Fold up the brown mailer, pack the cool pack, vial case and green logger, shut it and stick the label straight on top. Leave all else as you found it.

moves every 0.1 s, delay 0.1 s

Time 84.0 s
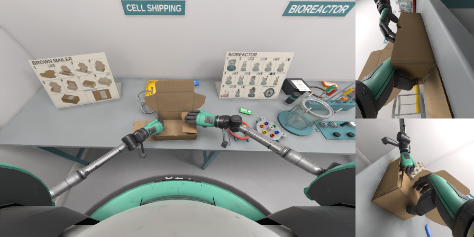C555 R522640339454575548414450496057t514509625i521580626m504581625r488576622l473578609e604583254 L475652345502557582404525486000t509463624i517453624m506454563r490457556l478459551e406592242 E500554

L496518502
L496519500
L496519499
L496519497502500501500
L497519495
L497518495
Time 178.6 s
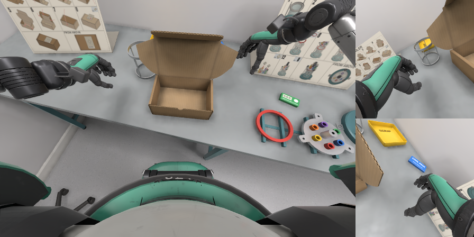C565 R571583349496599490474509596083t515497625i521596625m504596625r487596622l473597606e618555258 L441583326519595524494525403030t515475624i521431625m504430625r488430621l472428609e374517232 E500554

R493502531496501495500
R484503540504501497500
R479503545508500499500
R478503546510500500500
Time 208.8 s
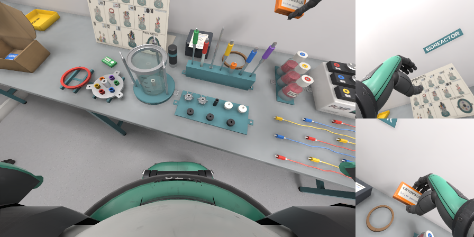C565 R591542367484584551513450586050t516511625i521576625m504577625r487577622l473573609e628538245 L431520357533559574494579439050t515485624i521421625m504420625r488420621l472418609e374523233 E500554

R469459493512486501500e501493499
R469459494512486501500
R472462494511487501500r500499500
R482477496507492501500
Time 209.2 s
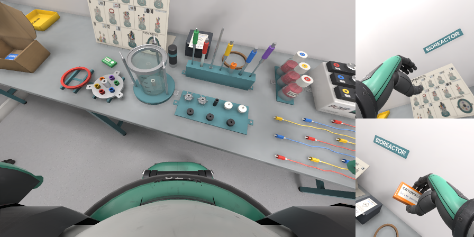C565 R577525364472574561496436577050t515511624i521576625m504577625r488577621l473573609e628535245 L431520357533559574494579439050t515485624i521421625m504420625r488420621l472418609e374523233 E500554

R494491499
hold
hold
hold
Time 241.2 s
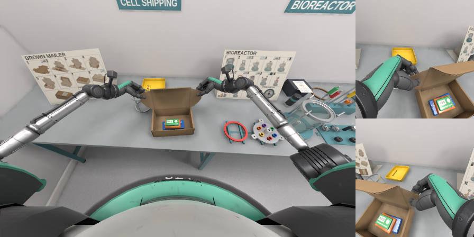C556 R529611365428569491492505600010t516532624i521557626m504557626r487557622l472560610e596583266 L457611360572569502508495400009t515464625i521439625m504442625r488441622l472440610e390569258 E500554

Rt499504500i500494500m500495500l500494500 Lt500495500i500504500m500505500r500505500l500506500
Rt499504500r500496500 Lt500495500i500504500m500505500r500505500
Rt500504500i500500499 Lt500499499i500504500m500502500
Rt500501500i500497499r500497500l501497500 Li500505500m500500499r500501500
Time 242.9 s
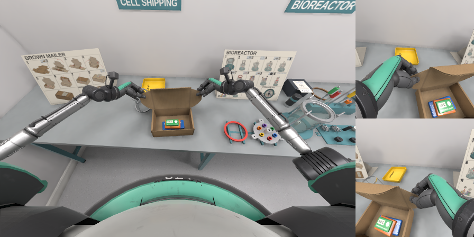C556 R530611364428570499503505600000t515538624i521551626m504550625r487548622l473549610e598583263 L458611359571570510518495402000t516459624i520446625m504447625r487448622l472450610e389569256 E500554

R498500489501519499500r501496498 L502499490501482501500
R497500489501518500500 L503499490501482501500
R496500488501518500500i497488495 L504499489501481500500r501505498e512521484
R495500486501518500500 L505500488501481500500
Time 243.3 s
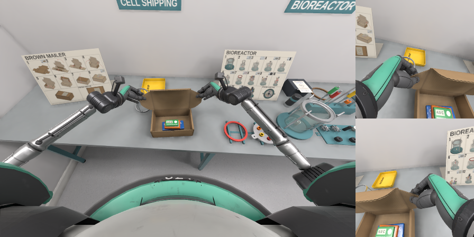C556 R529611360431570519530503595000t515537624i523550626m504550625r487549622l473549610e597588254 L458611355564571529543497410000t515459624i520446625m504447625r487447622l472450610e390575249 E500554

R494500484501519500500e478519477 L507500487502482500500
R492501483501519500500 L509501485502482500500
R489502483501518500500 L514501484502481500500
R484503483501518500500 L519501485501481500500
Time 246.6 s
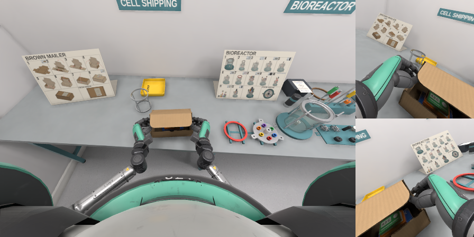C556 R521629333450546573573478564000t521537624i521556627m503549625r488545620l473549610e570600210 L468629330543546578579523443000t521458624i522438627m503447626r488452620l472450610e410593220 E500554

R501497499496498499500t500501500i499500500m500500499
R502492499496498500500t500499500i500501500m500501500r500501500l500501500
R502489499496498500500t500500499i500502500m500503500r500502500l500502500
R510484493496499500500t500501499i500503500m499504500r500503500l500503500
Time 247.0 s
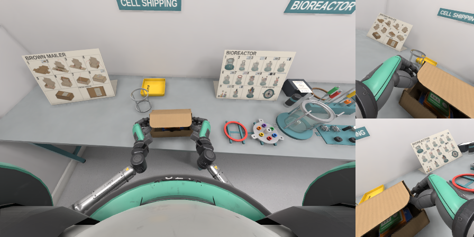C556 R521628332450549571573480565004t521533625i521557627m504549624r488545620l473549610e571600210 L468629330543546578579523443000t521457624i522439627m503447626r488452620l472450610e410593220 E500554

R523477481t500501499i500504500m499504500r500504500l500504500
R529474482498496498500t497497499i500512500m500512501r499514501l499511501
R524475495496491495500t494493498i500512499m500515501r500517501l500516500 Lt497478490i498515495m501505498
R516478509495487492500t495484499i500513498m501518500r500520501l500521500
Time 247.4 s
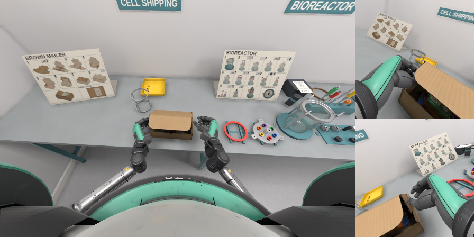C556 R529619326448552568571482568012t521531625i521562627m503555625r488551620l473554610e581595205 L468629330543547577579522443000t520456623i522440626m503447626r488452620l472450610e410593220 E500554

R512480516495485490500t497482500i500514498m501518500r500519501l499520499 L500504501499501500500
R511480518495485490500t498487500i500512499m501515500r500513501l500515500
R510480518495485491500t499494501m500510501r500512500l500511499 Lt498478490
R500481517494485491500t499500500i500503500m500505500r500508500
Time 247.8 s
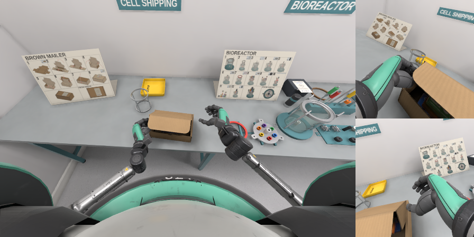C556 R535611330444564553553479582051t516512624i521579625m504577625r487575622l472578610e603587219 L468629329543547577578522442000t520456624i521440627m503447626r488452620l472450610e409593220 E500554

R482483513492486491500
R468485510490486492500
R462486509489486492500
R461490509491486491500
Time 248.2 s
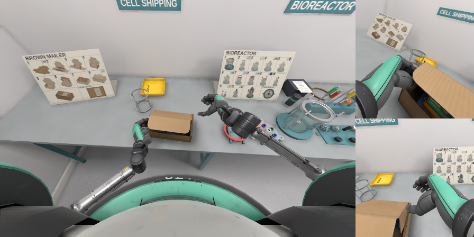C556 R527603336444578529529485595055t515512624i521582625m504582625r487582622l472584609e610581245 L467629329543547577578523442000t520456624i521440627m503447626r488452620l472450610e409593220 E500554

R460496508494485490500e478506544
R460501506496485489500e475505541
R460503506497485489500
R460504506498486489500
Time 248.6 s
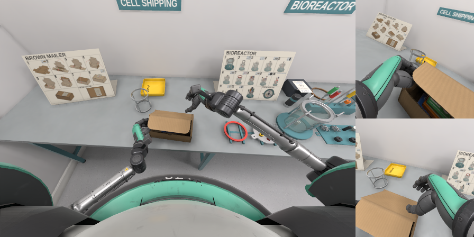C556 R510602338453588511506491599055t515512624i521582625m504582625r487582622l472584609e598583263 L467629329543547577578523442000t520456624i521440627m503447626r488452620l472450610e409593220 E500554

R459503506498486489500
R468503505498489492500
R485501503499494496500
hold
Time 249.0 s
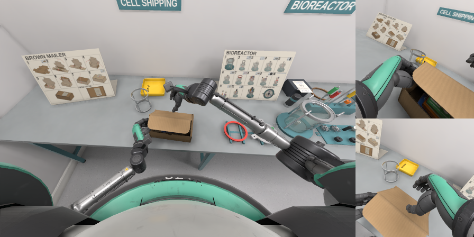C556 R496604340464593501488495599055t515512624i521582625m504582625r487582622l472584609e588583273 L468629329543547577578522442000t520456624i521440627m503447626r488452620l472450610e410593220 E500554

hold
hold
R500500500
hold
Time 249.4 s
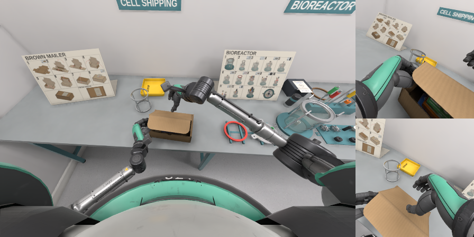C556 R496604340465594500486495599055t515512624i521582625m504582625r487582622l472584609e588583273 L467629329543547577578523442000t520455624i521440627m503447626r488452620l472450610e409593220 E500554

R499500501
hold
hold
hold
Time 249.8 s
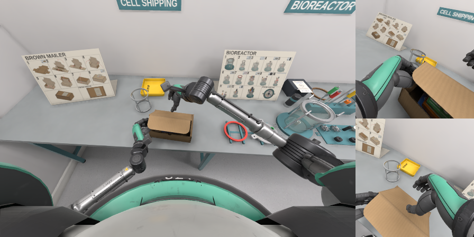C556 R496604340465594500486495599055t515512624i521582625m504582625r487582622l472584609e588583273 L467629329543547577578522442000t520455624i521440627m503447626r488452620l472450610e409593220 E500554

R495508491500506499500 L500500500t499489496i499508498m500503499e497498503
R491515483500511497500 L500497499t500499500i500501500m500501500e495498503
R490517482500511497500 L499495499t500501500i500499500m500499500r500499500l500499500
R493516486500508498500 L497494496t500501500i500499500m500498500r500498500l500498500
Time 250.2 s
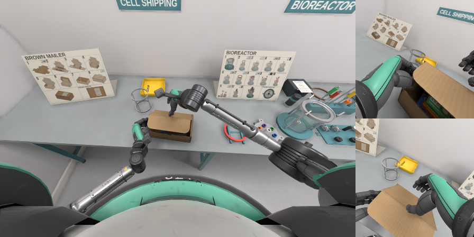C556 R493608335467594504496495600055t515512624i521582625m504582625r487582622l472584609e585586271 L467628329544547577578522442000t521457624i521439627m503446626r488452620l472450610e408592220 E500554

R497509492 L491487487499500501500t499501499i500498499m500497499r500497500l500497500
L484481480497501503500t500501499i500497500m500497500r500496500l500496500
Rt499499500 L482485491492503505500t498508499i500494499m500491500r500492500l500489500
R499502500 L484494507487504508500t496516500i500490499m501488500r500487501l499483500
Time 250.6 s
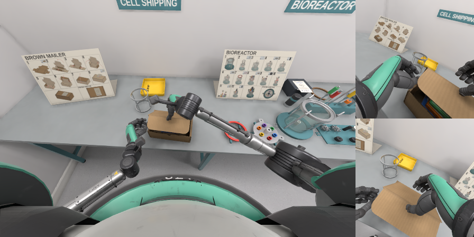C556 R492611333468595505501495600055t516512624i521582625m504582625r487582622l472584609e582589270 L463622323543551574577522440004t520459624i521436627m503443626r488449620l472447610e402588217 E500554

Rt498499500 L486498516484505509500t496520501i500487499m501485499r500482501l499481500e482488523
L488499517484505510500t497517500i500488499m501487499r499480501l500486500e483488527
L488499516484505510500t498510500i500494500m500490500l501489500
L489499515485506509500t499505500i500499500
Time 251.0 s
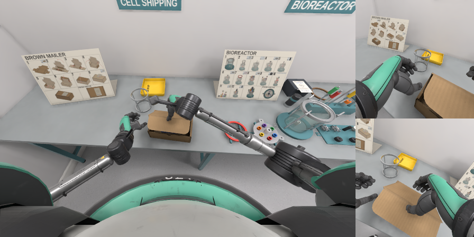C556 R492611333469595505501495600056t516511624i521582625m504582625r487582622l472584609e582589269 L457623329539572557569518430040t516480624i521423625m504427625r488428621l472426610e394582225 E500554

L492499514487509508500r500497500l501496499
L497501513490513507500
Rt498501500 L500501512492516505500
L501501512492516504500
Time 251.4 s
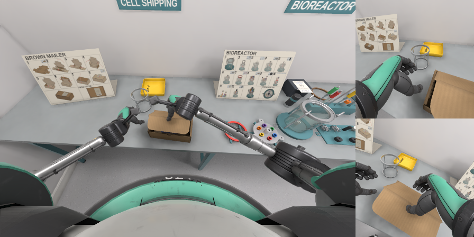C556 R492611333469595505501495600056t515511624i521582625m504582625r487582622l472584609e582589270 L454623334538585538556512418045t515483624i521423626m504423626r487423621l473421609e390577235 E500554

L501501512492516504500
L501501512492517505500
L502501512493517505500
L503502511493517504500
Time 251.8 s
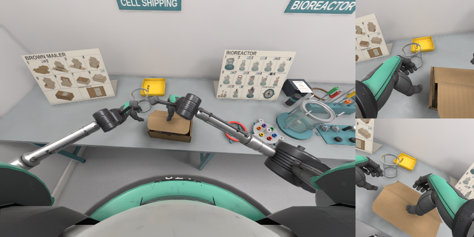C556 R492611333469595505501495600056t515511624i521582625m504582625r487582622l472584609e582589270 L454624339538591518533505406045t515483624i521423626m504423626r487423621l473421609e387571243 E500554

Rt498502500 L506505508495517500500
L508508506497517495500
L509510504499516492500
L510511503500516491500
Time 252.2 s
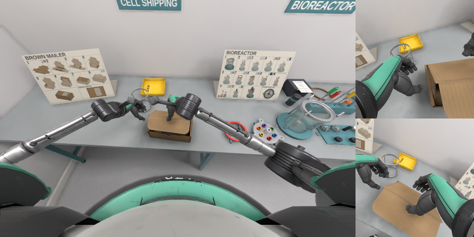C556 R492611333469595505501495600056t515511624i521582625m504582625r487582622l472584609e582589270 L457627341543590502509498400045t515483624i521423626m504423626r488423621l473421609e386568250 E500554

Rt497502500 L511512503500517491500
L510510504501515491500
L506506503501509494500
hold
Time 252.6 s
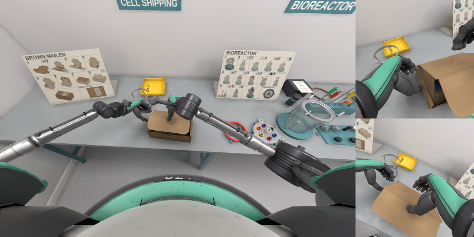C556 R492611333469595505501495600056t515511624i521582625m504582625r487582622l472584609e582589269 L462631343553584492486500401045t515483624i521423626m504423626r488423621l473421609e387567254 E500554

Rt497503500
hold
L501500499
L505505498
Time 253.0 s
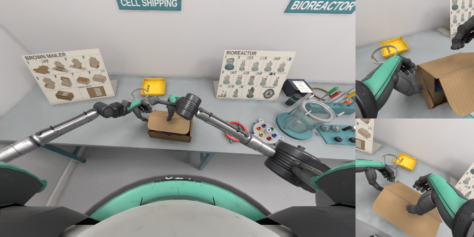C556 R492611333469595505501495600055t515512625i521582625m504582625r487582622l472584609e582589270 L462631343554584492485500401045t515483624i521423626m504423626r488423621l473421609e387568255 E500554

L508510497500499500500
L506512497
R500501499t498503500 L503511499
R498505490 L500508500
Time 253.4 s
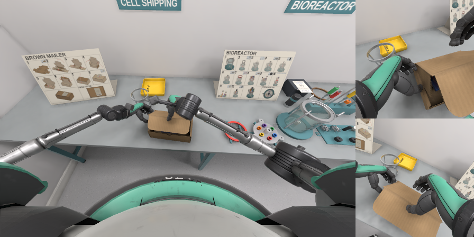C556 R492611333469595505501495600055t515512625i521582625m504582625r487582622l472584609e582589270 L464634342554584493486500401046t516484624i521423626m504423626r488423621l473421609e389570255 E500554

R497509482 L501507499t498499500
R497512483503499500500e505504491 Li499500500
R497512489507499500500t500499500e506503491 Lt496498500
R499512494511500500500
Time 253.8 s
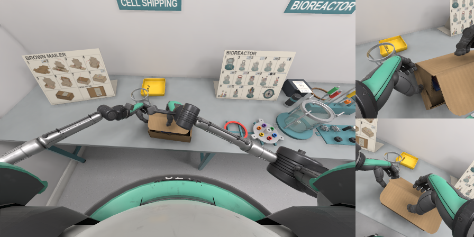C556 R491615327469595508500492600053t513514625i521582625m504582625r487582622l472584609e584590267 L464634342554584493486500401046t517484624i521423625m504423626r488423621l473421609e389570255 E500554

R500513498514500500500 Lt496498500
R500513499516500500500 Lt495497500
R500514500515500500500t500499499
R501515501513500500500t501499499 Lt495497500
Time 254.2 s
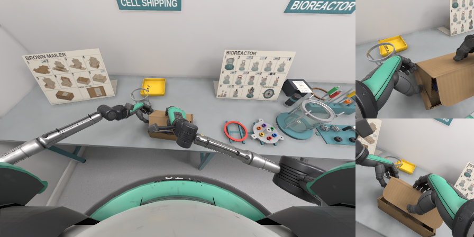C556 R491620326469591527500471596054t514513625i521582625m504582625r487582622l472584609e586592261 L464634342554584492486500401046t517484624i521423625m504423626r488423621l473421609e389570255 E500554

R501515503511500500500 Li500501500
R501511503 Lt494497500
hold
hold
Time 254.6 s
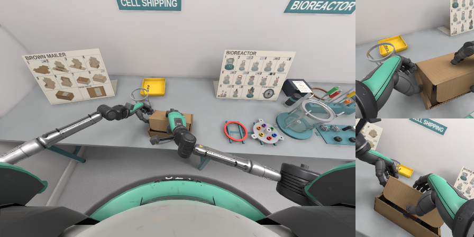C556 R491624327469587538500460592056t515511624i521582625m504582625r487583622l472584609e587594257 L464634342554584492486500401046t517484625i521423625m504423626r488423621l473421609e389570255 E500554

Rt499501501 Lt494497499
Lt493497499i500501500
R501502506501500500500
R501504509503500500500
R501508506504501500500t499502500e500500500
R500512501504500500500 L500506499
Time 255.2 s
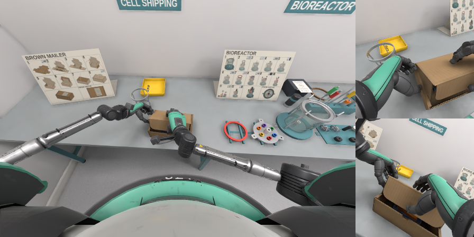C556 R491625328469586541500457590057t515510625i521582625m504582625r487583622l472584609e587594257 L464634342554584492486500401045t514483624i521423625m504423626r488423621l473421609e389570255 E500554

R500514497505500500500t499503500 L498500499t496497500i500501500
R500515494506500500500t500504500i500498500m500499500r500499500l500496500 L493493499
R500511495504500500500t500508500i500496500m500497500l500495500 L480484502t500499500
Rr500499500 L470480504t504502500
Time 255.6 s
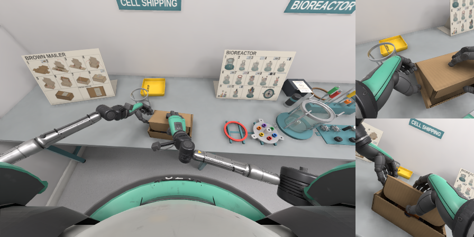C556 R491630326469582547500450587058t515510625i521582625m504584625r487584622l472582609e586595253 L462632341554584492486500401042t510480624i521424625m504423626r488423621l473421609e386567253 E500554

L478486504i500499500e490483498
L492495502
Rm500495500r500498500
Rt500506499 Lt501501500
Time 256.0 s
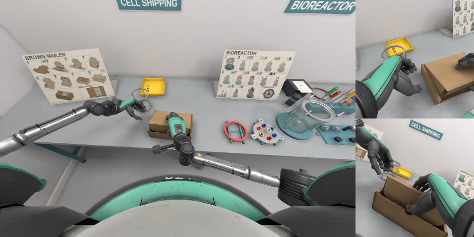C556 R491630326469582548500449586056t515512625i521582625m504584625r487584622l472579609e587595253 L454628343554584493486500401044t514482624i521423625m504423626r488423621l473421609e384562253 E500554

R500502500498500500500m500497500
R500501497492501500500
R499500494485501500500t500503500i500498500r500499500
R498506492482500500500t500501500i500499500r500499500
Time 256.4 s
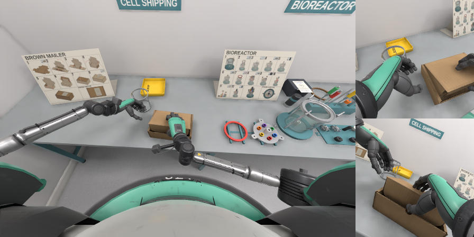C556 R491630325469584545500453588054t516513624i521581625m504585626r487584622l472579609e586595253 L454628343554584493486500401045t515483624i521423625m504423626r488423621l473421609e384562253 E500554

R498512493484500500500i500501500r500499500
R499516495489500500500t499499500i500501500m500497500r500500499
R499515497493500500500t499497500i500502500m500497500r500497500l500504500e499499503
R500510499r500496500
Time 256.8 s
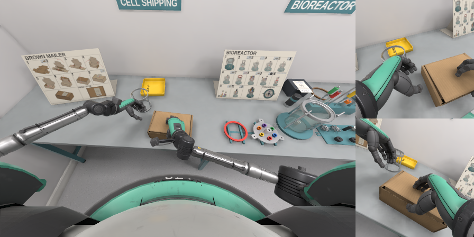C556 R490634322469592526500473596053t516514624i521581625m504583625r487586622l472579609e585595255 L454628343554584492486500401045t515483624i521423625m504423626r488423621l473421609e384562253 E500554

R500503499r500495500
R500493499m499497500r500494500l500502500 L500501500
R500482500
R500473501m500499500r500498500
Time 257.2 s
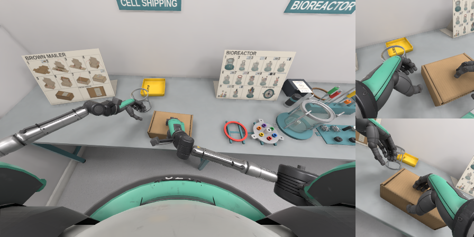C556 R490635321470592523500475597055t515512624i521582625m504582625r487583621l472583609e585594256 L454628343554584492486500401045t515483624i521423625m504423626r488423621l473421609e384562253 E500554

R500473500m500501500r500501500
R500482500r500502500
Rm500501500
hold
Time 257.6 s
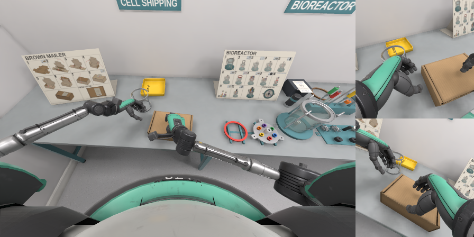C556 R490625322469592523500476597055t515512624i521582625m504581625r487581621l472584609e586594257 L454628343554584492486500401045t515483624i521423625m504423626r488423621l473421609e384562253 E500554

hold
R508492506502493497500t500505500i500495500m500495500r500495500l500495500e514489510 L498491499
R517484512503486494500t501509500m500497500 L496482497
R521480515504483492500t500502500i500498500r500498500l500497500 L496478497
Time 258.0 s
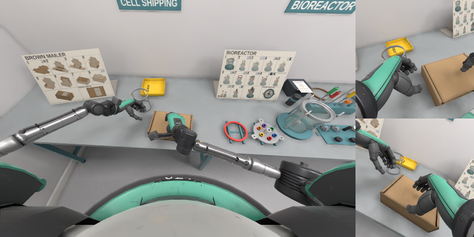C556 R491624322470593523496475597054t515512624i521581625m504581625r487581621l472583609e588592259 L454627342554584492486500401045t515483624i521423625m504423626r488423621l473421609e384562252 E500554

R521480514504483492500t500504500i500497500m500498500r500499500l500499500 L496478497
R520480514504483492500t500499500i500499500 L496479496
R520480514503483492500m500499500 L496480497
R520481514503483493500 L497487498
